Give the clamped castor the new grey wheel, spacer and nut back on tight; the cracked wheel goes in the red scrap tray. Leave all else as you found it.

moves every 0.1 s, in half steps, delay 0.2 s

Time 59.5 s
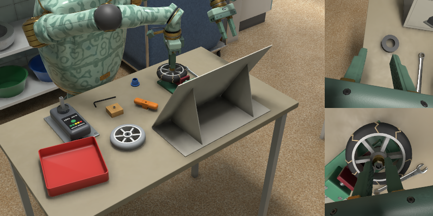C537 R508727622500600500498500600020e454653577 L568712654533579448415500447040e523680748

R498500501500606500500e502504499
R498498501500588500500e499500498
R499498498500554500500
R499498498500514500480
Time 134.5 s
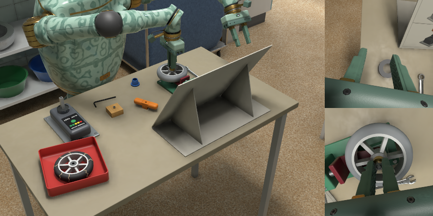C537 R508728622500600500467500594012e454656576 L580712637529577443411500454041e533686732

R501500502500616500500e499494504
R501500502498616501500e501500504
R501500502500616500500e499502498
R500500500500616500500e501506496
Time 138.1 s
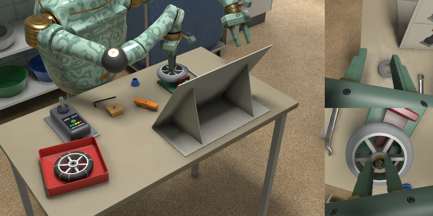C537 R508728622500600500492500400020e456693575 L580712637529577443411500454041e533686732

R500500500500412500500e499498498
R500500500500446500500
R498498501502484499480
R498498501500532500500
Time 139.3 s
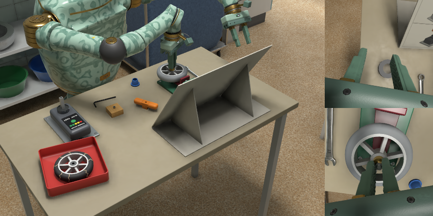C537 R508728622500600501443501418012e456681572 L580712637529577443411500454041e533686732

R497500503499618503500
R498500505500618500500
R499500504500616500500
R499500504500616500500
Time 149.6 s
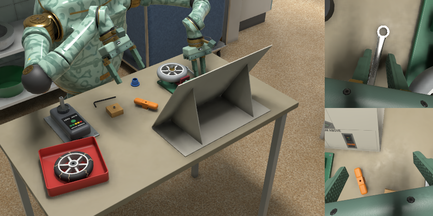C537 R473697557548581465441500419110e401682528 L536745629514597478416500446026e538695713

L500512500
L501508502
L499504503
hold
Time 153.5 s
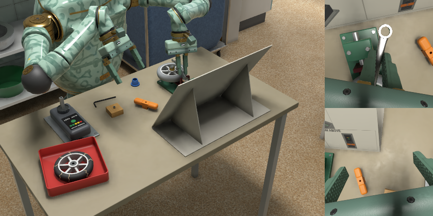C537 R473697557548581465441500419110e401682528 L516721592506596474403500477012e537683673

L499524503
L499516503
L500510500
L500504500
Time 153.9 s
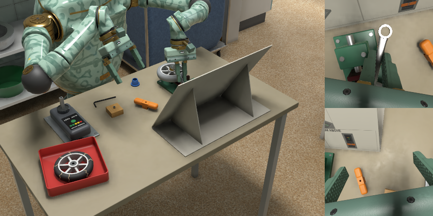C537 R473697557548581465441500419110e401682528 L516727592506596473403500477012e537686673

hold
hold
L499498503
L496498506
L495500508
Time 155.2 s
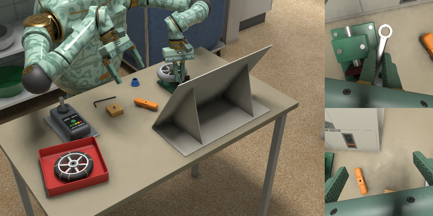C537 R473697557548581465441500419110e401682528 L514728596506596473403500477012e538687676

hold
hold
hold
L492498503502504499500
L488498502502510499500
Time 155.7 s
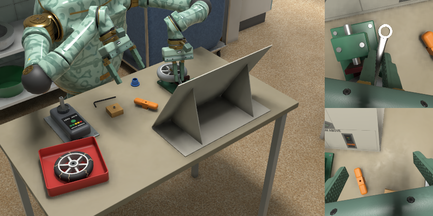C537 R473697557548581465441500419110e401682528 L514728596506596473403500478012e538687676

L482498502503518501500
L477498502503522501500
L475500501503524501500
L473498501501526502500
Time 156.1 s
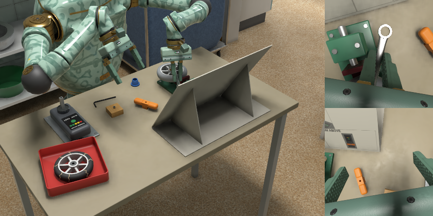C537 R473697557548581465441500419110e401682528 L511728595504596473401500488012e538687675

L475498503500522500500
L481498505500516500500
L485498505501510502500
hold
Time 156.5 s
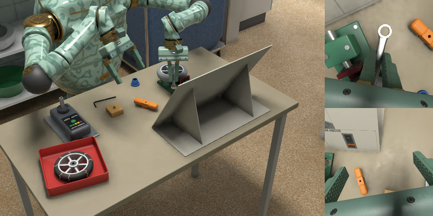C537 R473697557548581465441500419110e401682528 L508728595501596473400501500012e538687675

hold
L489498504503508501500
L485498505503512501500
L479498506501516502500
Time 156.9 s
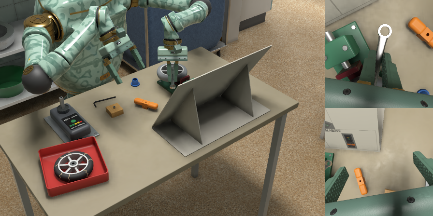C537 R473697557548581465441500419110e401682528 L507728595500596473400501503012e538687675

L475498507501520502500
L473498508501522502500
L475498507503522501500
L477500508503518501500
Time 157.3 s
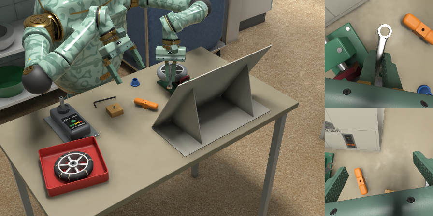C537 R473697557547581465441500419110e401682528 L504728595497596473401501513012e537687674

L481498507501514502500
L486498507501510502500
hold
hold
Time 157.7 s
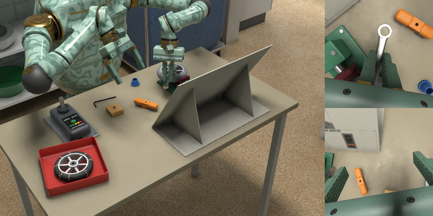C537 R473697557548581465441500419110e401682528 L502728595495596473402501520012e537687674

L486500507503508501500
L484500508503512501500
hold
hold
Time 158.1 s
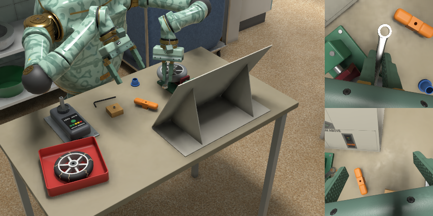C537 R473697557548581465441500419110e401682528 L502728596495596473403501523012e537687674

hold
L486498507501510502500
L484498508501512502500
L484500508
L484500508503510501500
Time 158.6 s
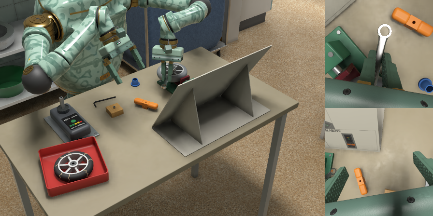C537 R473697557548581465441500419110e401682528 L501728596494596473403501524012e537687674

hold
hold
L488500509501504504500
L492500507501500504500
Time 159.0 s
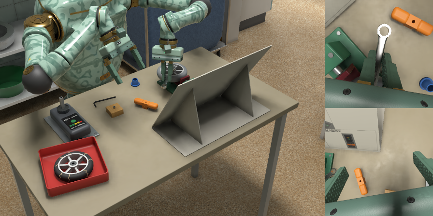C537 R473697557547581465441500419110e401682528 L501728596495596473403502526012e537686674

L499498504503492503500
L506498504503486503500
L510498503503484501500
L511500500500486500500
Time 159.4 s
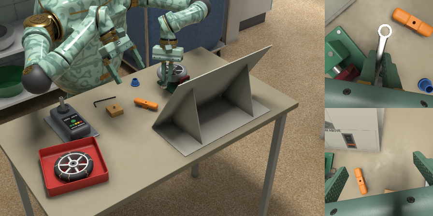C537 R472697557548581465441500419110e401682528 L502728596495596473402500521012e537687674

L507498491
L506496481500496500500
L504496471
L502494471
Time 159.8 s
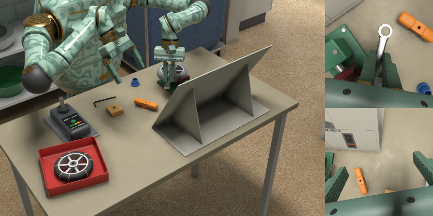C537 R473697557548581465441500419110e401682528 L504728594496596473401500514012e537687672

L502484482
L501472497500498500500
L509460512500494500500
L518452525500488500500
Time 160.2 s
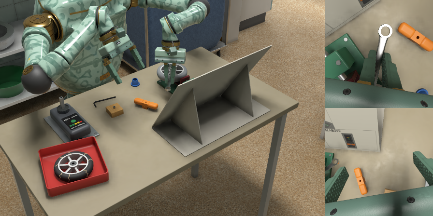C537 R473697557548581465441500419110e401682528 L504725590496596473401500514012e536684669

L534458545500478500500
L548470561500468500500e518492561
L558486572500462500500e519502574
L560500576503462501500
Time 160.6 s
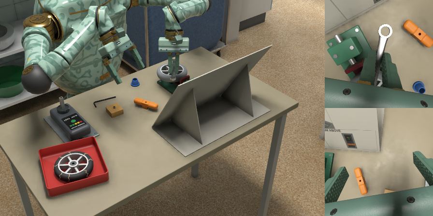C537 R472697557548581465441500419110e401682528 L509718596500596473400500502012e538681674

L560512576503462501500
L559520574500462500500
L560534576500462500500
L559546574502462499500
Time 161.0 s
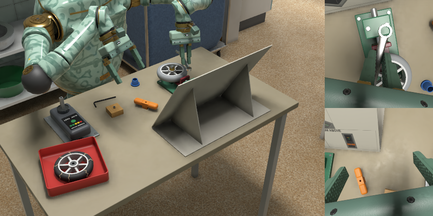C537 R473697557548581465441500419110e401682528 L523719613507596474404499471012e541682695

L553564568502466499500
L542576557502472499500
L526578537500482500500
L512570517500490500500
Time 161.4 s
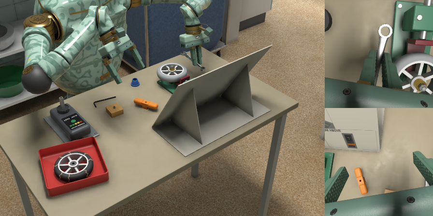C537 R473697557548581465441500419110e401682528 L535732627513596477414500449012e540688710

L504556505
L501542502
L498528501
L498518501
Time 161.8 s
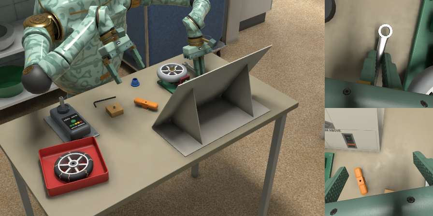C537 R473697557548581465441500419110e401682528 L536743629514596477416500445012e538693713

L498508501
hold
hold
hold
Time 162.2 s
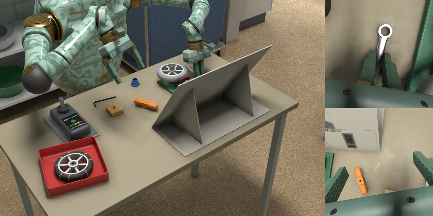C537 R473697557548581465441500419110e401682528 L536747629514596477416499445012e538695713

L500502500
L500504500
L498506501
L498506501
L498506501
L500498500
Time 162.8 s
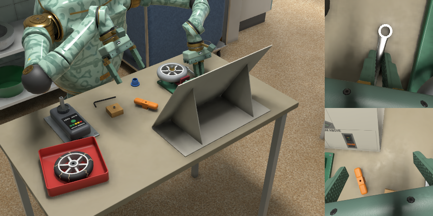C537 R473697557548581465441500419110e401682528 L536748629514596477416500445012e538696713

hold
hold
hold
hold
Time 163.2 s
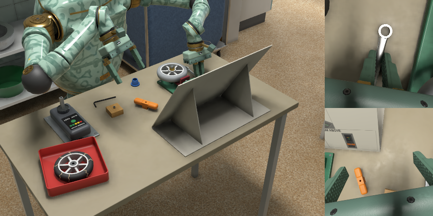C537 R473697557548581465441500419110e401682528 L536748629514596477416499445012e538696713

hold
L498500501500500500514
hold
hold
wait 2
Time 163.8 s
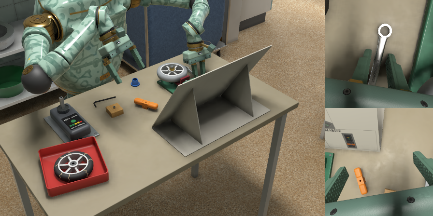C537 R473697557548581465441500419110e401682528 L536748629514596477416499445026e538696713

L500494500
L498484501
L498470501
L498458501500500500540
L500446500499500498540
L500436500499500498540
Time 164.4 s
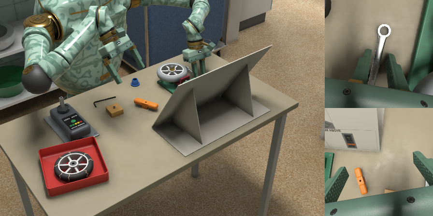C537 R473697557548581465441500419110e401682528 L536744629514596477416499445026e538694713

L502422499497500499540
L503406497495500498540
L504396494492500495511
L506394493486500492500
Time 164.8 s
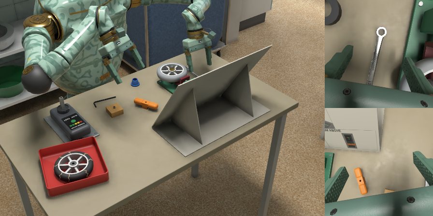C537 R473697557548581465441500419110e401682528 L537730629516596476416500445108e539687713

L512394491481502488500
L515398488477502485500
L514412486477500483500
L512436487477500485500
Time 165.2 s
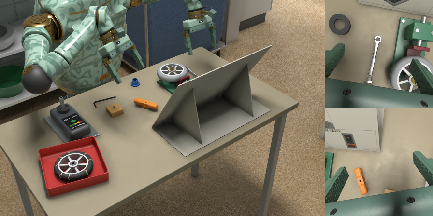C537 R473697557548581465441500419110e401682528 L539708627522591465416500446110e539679714

L512466491481502488500
L509492495488502491500
L504504499494500496500
hold
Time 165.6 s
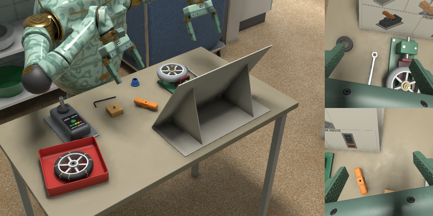C537 R473697557548581465441500419110e401682528 L541697625530583452415500447110e539678717

L498500501
L498500501
hold
hold
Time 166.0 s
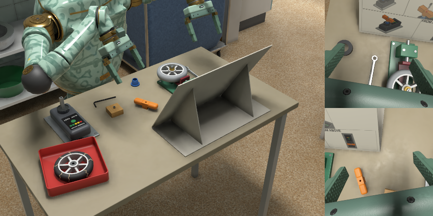C537 R473697557548581465441500419110e401682528 L541697625531581451416500446110e539679717

hold
hold
hold
hold
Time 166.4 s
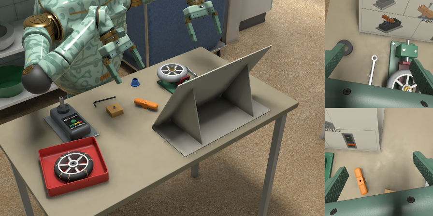C537 R473697557548581465441500419110e401682528 L541697625531581451416500446110e539679717

hold
hold
hold
hold
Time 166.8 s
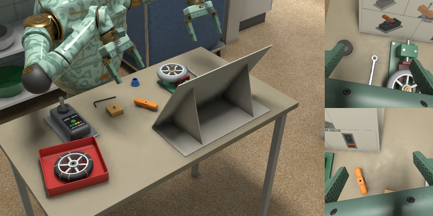C537 R473697557548581465441500419110e401682528 L541697625531582451416500446110e539679717

done
